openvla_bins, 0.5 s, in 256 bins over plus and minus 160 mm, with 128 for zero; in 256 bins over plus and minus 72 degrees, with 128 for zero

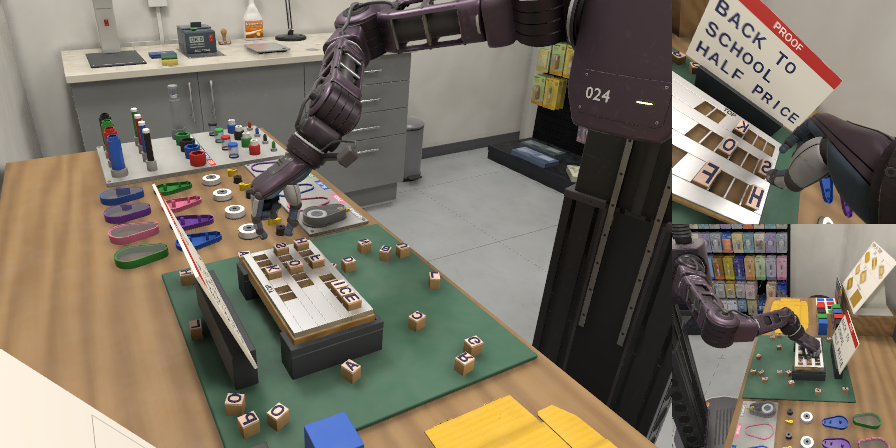R -92 11 806, -2 91 42, -94 13 -31, 15, tips 13 20 105, 13 58 105, 5 36 62, -8 34 55, -18 32 49. Base. Camera 491, 0 -89 -46

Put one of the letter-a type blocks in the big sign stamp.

85 137 185 145 132 133 45 128 128 128 128 128 128 128 128 128 128 128 128 128 128 128 128 128 128
